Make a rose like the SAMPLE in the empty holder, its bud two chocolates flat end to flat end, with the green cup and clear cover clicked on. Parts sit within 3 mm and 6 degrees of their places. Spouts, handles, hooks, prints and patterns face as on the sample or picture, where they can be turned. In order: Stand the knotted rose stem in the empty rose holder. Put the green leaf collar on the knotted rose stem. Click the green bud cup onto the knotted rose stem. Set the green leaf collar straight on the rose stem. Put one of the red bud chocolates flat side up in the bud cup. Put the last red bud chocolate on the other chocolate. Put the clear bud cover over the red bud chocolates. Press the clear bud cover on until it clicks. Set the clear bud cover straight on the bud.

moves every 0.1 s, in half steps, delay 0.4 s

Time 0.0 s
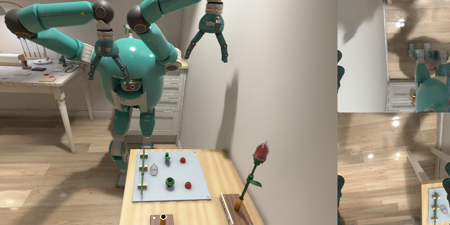C530 R449564425501600500600499500126t500425646i512574647m488574647e375521427 L543537427500600500400500500126t500575645i512426647m488426647e477511440

hold
R500494500e504510493 L500494502e506510485
R500478502498500500500e509518481 L501478502e510508476
R500462500e513512479 L501462502498500500500e510484486
R500448500e516498485 L501448502e505458503
R500442502e517488490 L499442504e505448512
R500448502e514484495 L500448502e504452511
R500460500e511482498 L500460498e502458509
R500468498e508484500 L501468496e500462508
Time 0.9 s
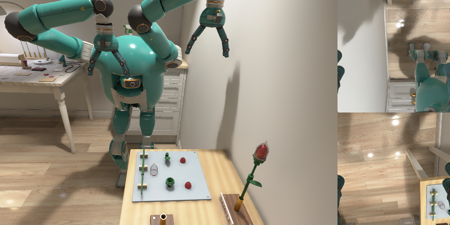C530 R449558425501600499600499500126t500425646i512574647m488574647e376523424 L543530427500600500400500500126t500575645i512426647m488426647e479510438

R501478496e506492501 L501478496e497470505
R500496498502500500500e507508497 L499496496502500500500e496490499
R500506498e503512497 Le499500498
Re503510497
L500496500
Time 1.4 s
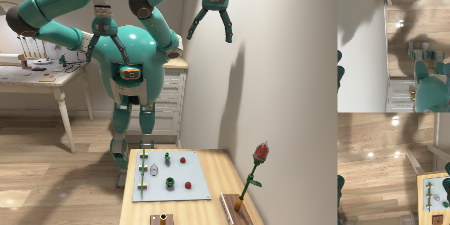C530 R449546425501600499600499500126t500425646i512574647m488574647e380518423 L543518428500600500400500500126t500575645i512426647m488426647e479497440

R500496502
hold
B501498502
B502496506
B504493511
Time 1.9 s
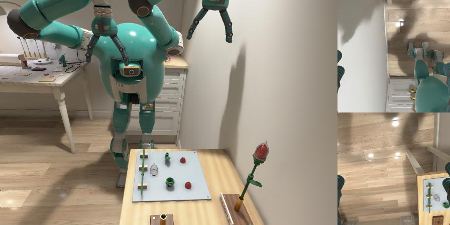C530 R449546425501600500600499500126t500425646i512574647m488574647e381520422 L543519427500600501400500500126t500575645i512426647m488426647e479496440

B505490515
B507487519
B508485523
B510483527
B511480531
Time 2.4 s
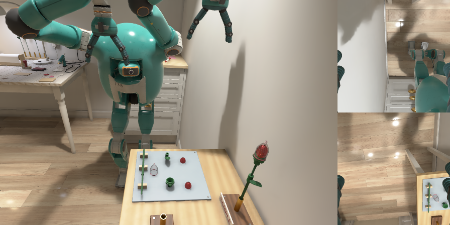C530 R449546424501600500600499502126t500425646i512574647m488574647e381520420 L543519428500600500400500498126t500575645i512426647m488426647e479496440

B513477535
B514475538
B515473541
B516471544
B517470547
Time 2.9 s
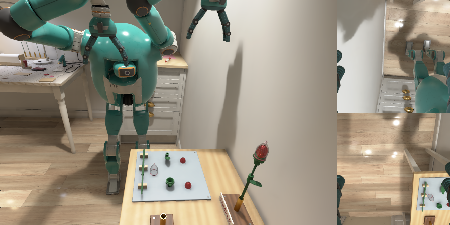C530 R450546418501600500599499512126t500425646i512574647m488574647e381520409 L543519432500600500401500488126t500575645i512426647m488426647e477496437

B519469550
B520466553
B520465554
B521464555
B522463558
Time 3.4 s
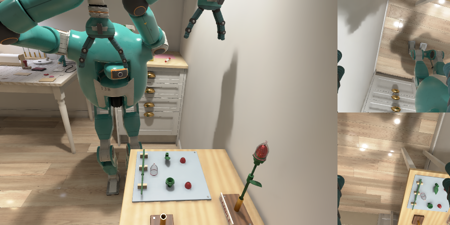C530 R451546409501600500596499528126t500425646i512574647m488574647e385520390 L540518438500600500404500472126t500575645i512426647m488426647e475496433

B522463558
B522462559
B523461561
B523461561
B523461560
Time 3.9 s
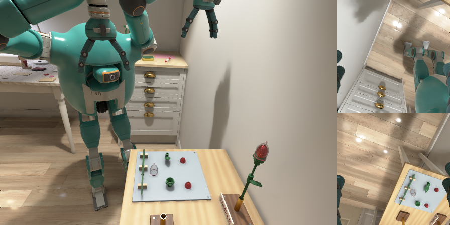C530 R455546398501600500588499547126t500425646i512574647m488574647e394520366 L536518445500600500412500453126t500575645i512426647m488426647e474496427

B523461560
B523462560
B522462559
B521463557
B521464556
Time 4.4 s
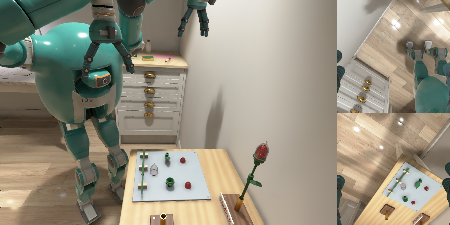C530 R461546388500600500575499566126t500425646i512574647m488574647e410520343 L531518452500600500425500434126t500575645i512426647m488426647e474496420

B521465555
B520467552
B518468549
B517469547
B516471545
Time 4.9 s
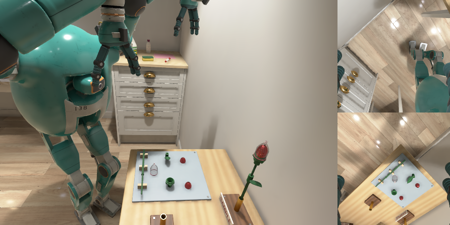C530 R470546379500600500559499581126t500425646i512574647m488574647e430520324 L523518457500600500441500419126t500575645i512426647m488426647e475496413

B515473542
B514475538
B513478535
B512480531
B510482528
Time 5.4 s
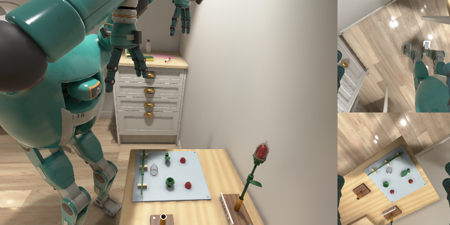C530 R478546374500600501543499590126t500425646i512574647m488574647e449520312 L517518459500600500456500410126t500575645i512426647m488426647e477496408

B508484523
B507487520
B506490516
B504493511
B502496506
